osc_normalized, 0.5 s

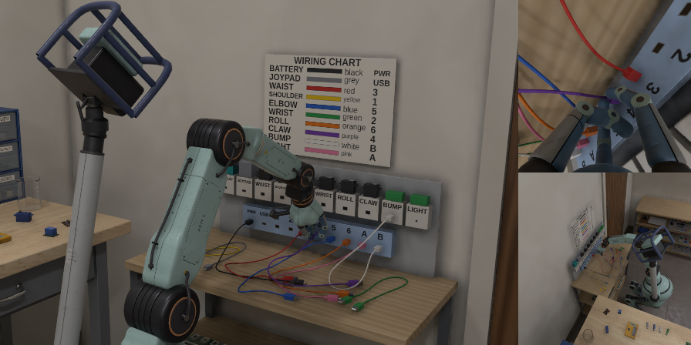R 612 -27 74, 51 4 -86, 86 -3 51, 18, tips 0 28 100, 10 5 147, -11 5 147. Base. Camera -942 -800 652, 83 51 -22, 53 -85 1

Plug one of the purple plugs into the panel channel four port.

[-0.082, 0.000, 0.021, 0.000, 0.000, 0.000, 0.78, 0.000, 0.000, -0.006, -0.007, -0.135, -0.037, 0.028, -0.101, -0.024, 0.002, 0.000, 0.000]
